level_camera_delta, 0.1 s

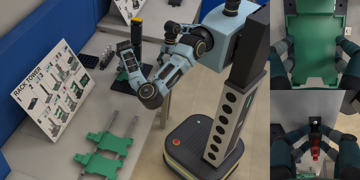R 177 1083 1299, -12 94 -32, 94 0 -34, 13, tips 19 -15 131, 19 14 131, -19 15 131, -19 -15 131. L -21 1049 1206, 11 94 31, 94 1 -34, 72, tips 18 44 131, 19 -44 131, -19 -42 131, -19 41 131. Base. Camera 1117, 0 70 71, 100 0 0

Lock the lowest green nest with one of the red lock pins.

R500500500500500500491t500505500i500495500m500499500r500501500 L501500502500500500485t500482499i500530496m500526496r500475497 B500500500
